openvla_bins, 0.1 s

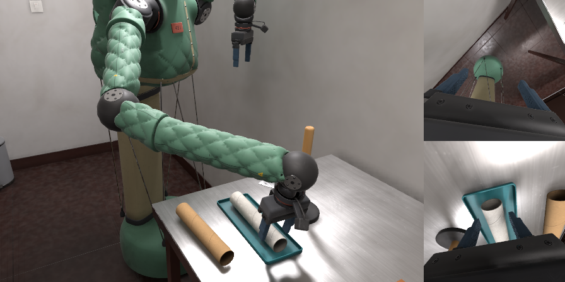R 159 229 872, -12 78 61, -91 16 -38, 62. L 124 -330 1423, -1 91 42, -47 37 -81, 110. Camera 616, 1 -91 -42

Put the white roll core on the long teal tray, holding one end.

129 115 121 129 129 127 236 128 128 128 128 128 128 255
